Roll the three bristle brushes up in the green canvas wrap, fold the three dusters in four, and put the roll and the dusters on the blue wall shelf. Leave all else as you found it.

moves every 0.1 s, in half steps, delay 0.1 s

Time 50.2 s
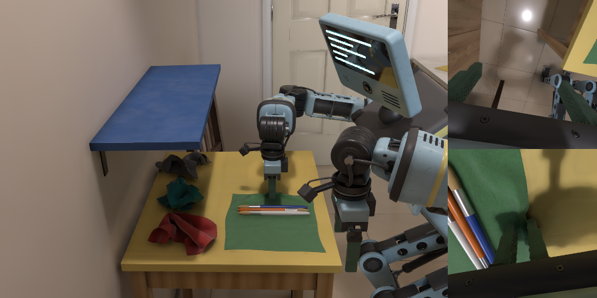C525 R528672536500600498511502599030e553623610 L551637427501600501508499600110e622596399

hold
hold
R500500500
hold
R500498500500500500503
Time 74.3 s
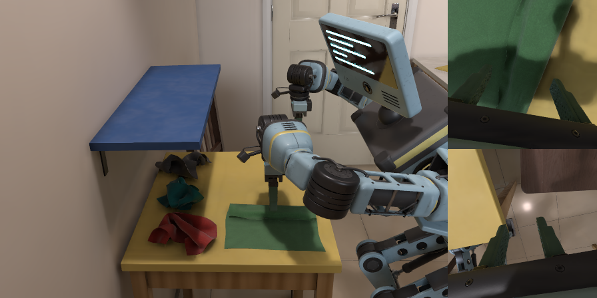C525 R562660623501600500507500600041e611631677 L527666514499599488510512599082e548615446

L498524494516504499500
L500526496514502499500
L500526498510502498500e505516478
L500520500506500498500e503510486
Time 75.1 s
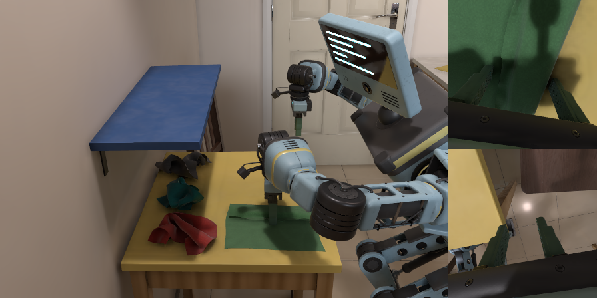C525 R562660623501600500507500600041e610631677 L526673513500600500513500599082e550621439

hold
L500500504500500500497
L500500506
L500500508500500500497
L500500506
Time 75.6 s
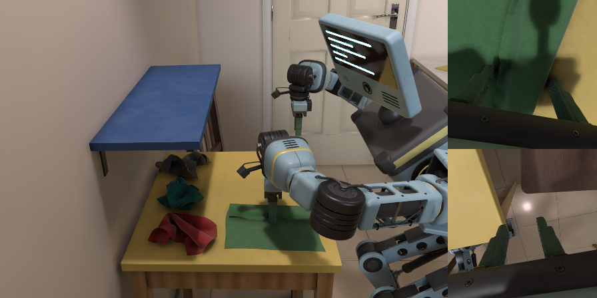C525 R562660623501600500507500600041e610631677 L526673514500600500513500599076e549621440

L500500504500500500497
L500500504
L500500502500500500497
hold
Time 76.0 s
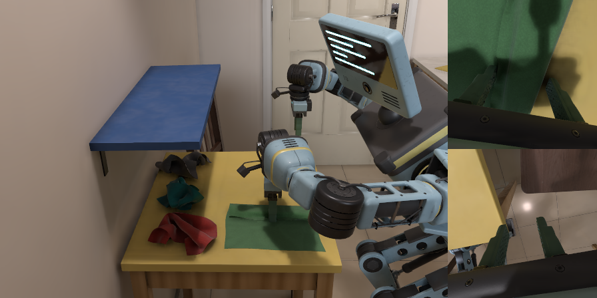C525 R562660623501600500507500600041e610631677 L527673515500600500513500599070e549621441

L500500500500500500497
hold
L500500500500500500497
L500500500
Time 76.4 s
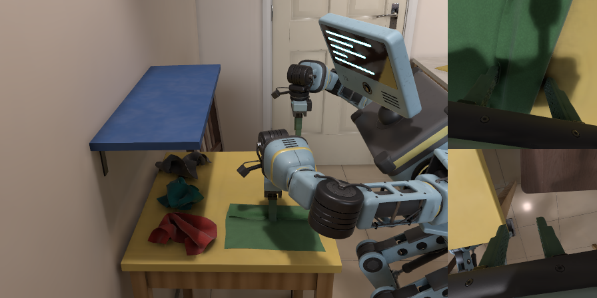C525 R562660623501600500507500600041e610631677 L527673515500600500513500599064e549621441

L500500500500500500497
hold
L500500500500500500497
hold
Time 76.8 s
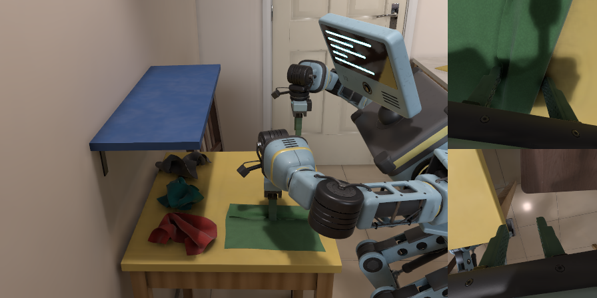C525 R562660623501600500507500600041e610631677 L527673515500600500513500599058e549621441

L500500500500500500497
hold
L500500500500500500497
hold
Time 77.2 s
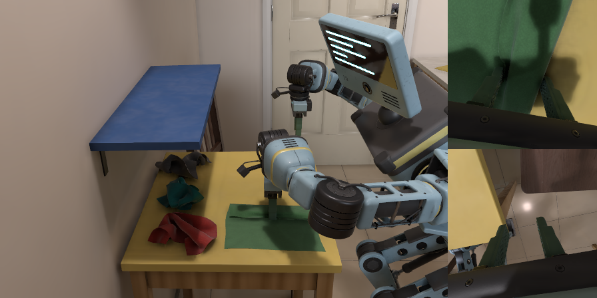C525 R562660623501600500507500600041e610631677 L527673515500600500513500599052e549621441

L500500500500500500497
hold
hold
hold
L500500500500500500497
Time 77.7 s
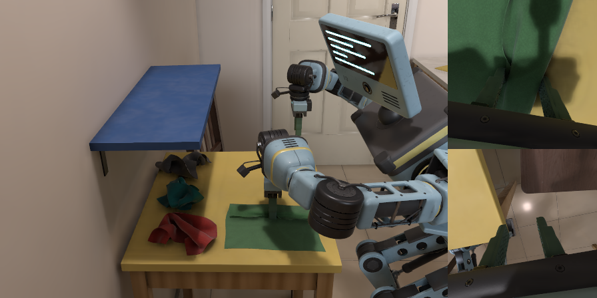C525 R562660623501600500507500600041e610631677 L527673515500600500513500599049e549621441

hold
L500500500500500500497
hold
L500500500500500500497
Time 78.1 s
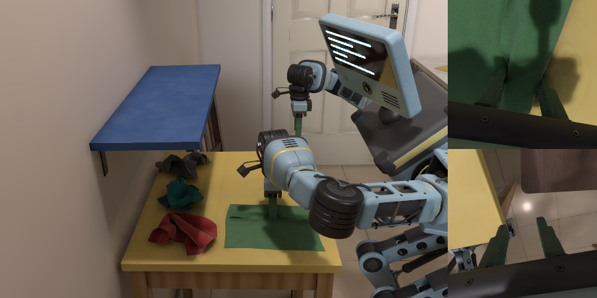C525 R562660623501600500507500600041e610631677 L527673515500600500513500599044e549621441

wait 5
L500500500500500500490
L500500500500500500490
L500500506502500500490
hold
hold
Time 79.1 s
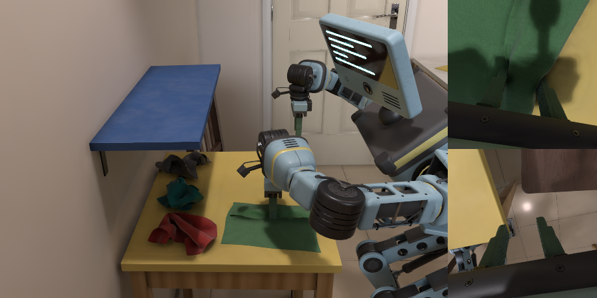C525 R562660623501600500507500600041e611631677 L526672515500600500513500599041e549620441

hold
hold
hold
R500500500
hold
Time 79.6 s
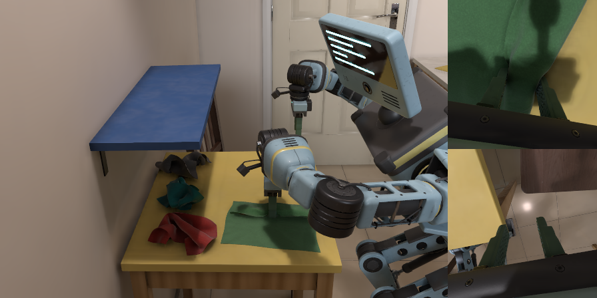C525 R562660623501600500507500600041e611631677 L526672515500600500512500599041e549621441

hold
hold
hold
hold
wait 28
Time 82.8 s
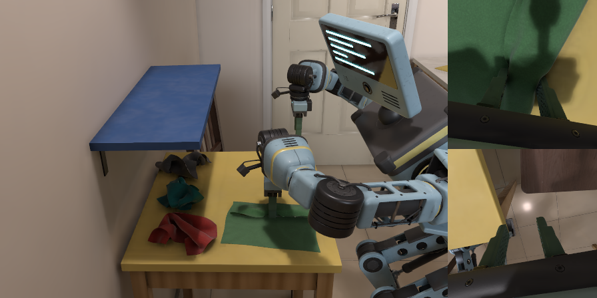C525 R562660623501600500507500600041e611631677 L526672515500600500512500599041e549621441

hold
L502504500500500500508
hold
L500504500
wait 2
L500502500506500498500
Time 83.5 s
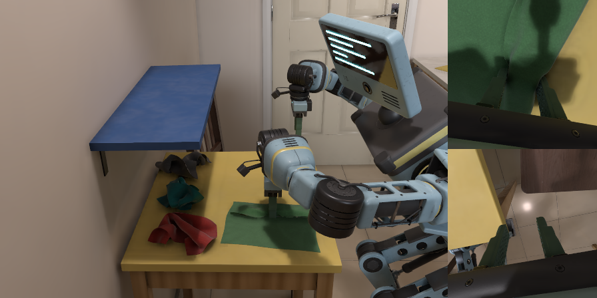C525 R562660623501600500507500600041e611631677 L526672515500600500512500599041e549620441

L500500498512500498500
L500498498518500497500
L500498498522502497500
L500496496528502497500
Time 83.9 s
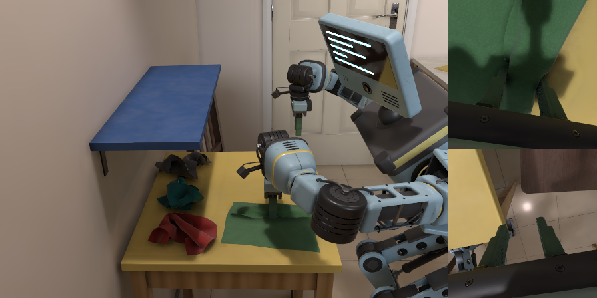C525 R562660623501600500507500600041e611631677 L526672515501600507512493599041e550622437

L500494496530500495500
L500492496530500495500
L500492496532500497500
L500492496532500497500
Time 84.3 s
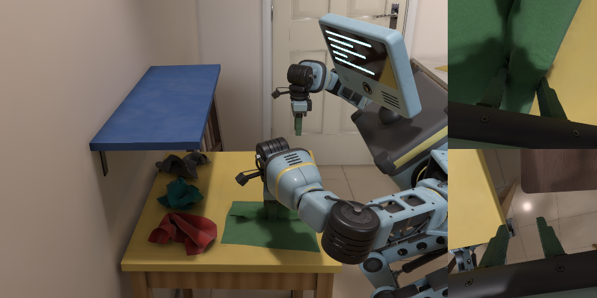C525 R562660623501600500507500600041e611631677 L526671514504596528512472595041e554628428

L500494494532500495508e528522459
L500494494532500495500
L500494494530500497500
L500494494530500497500
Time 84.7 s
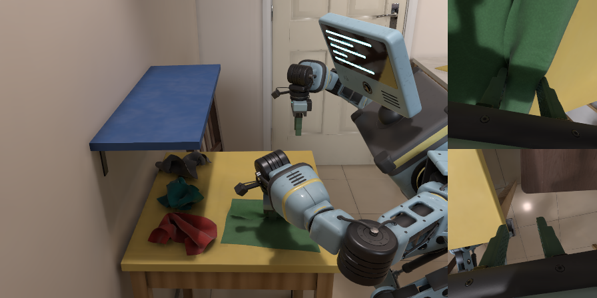C525 R562660623500600500507500600041e611631677 L526669513507585552511447584042e562635417

L500494494532500497500
L500494494532500495500
L500494494530502495500
L500496494530502497500
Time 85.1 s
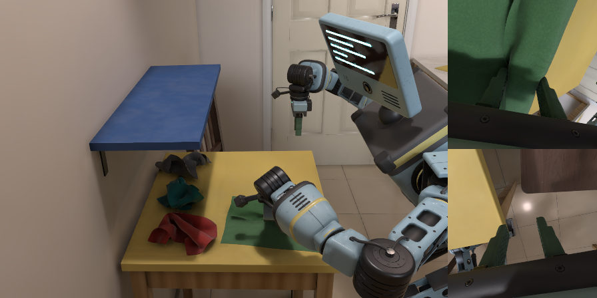C525 R562660623501600500507500600041e611631677 L526668511509571570509429570042e568641411

L502496492532500497500
L500494492532500495500
L500494492530500495500
L498494494528500497500
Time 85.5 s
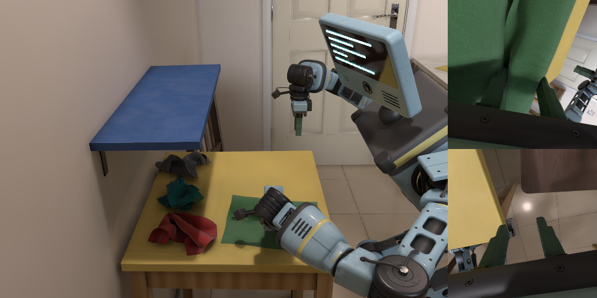C525 R562660623501600500507500600041e611631677 L526666510512552584506415552042e573647407

L500496494524500497500
L500496496516500497500
L500498496510500500500
L500498498506500500500
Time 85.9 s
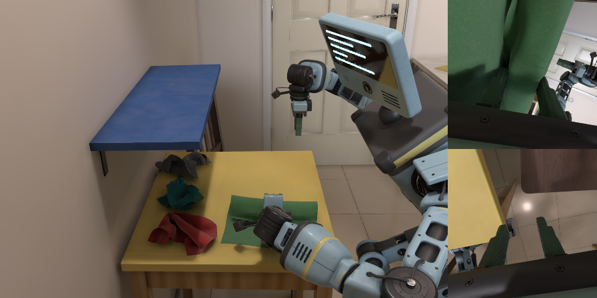C525 R562660623501600500507500600041e611631677 L526665509512539591505408539042e576651406

hold
hold
hold
hold
R496498488498506500500
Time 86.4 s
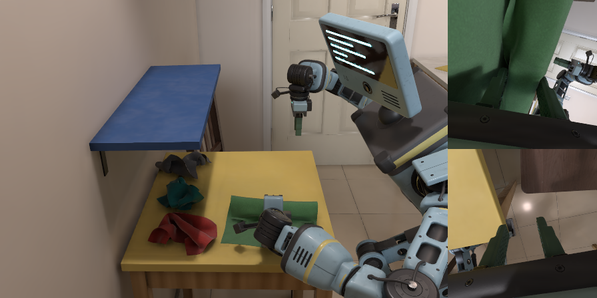C525 R562660623501600500507500600041e611631677 L526665508512537592504407537042e576651406

R493498472496512498503
R488496456494518498500e465490487
R484494447492522498503e459486484
R479494437490528496500 Le500492498
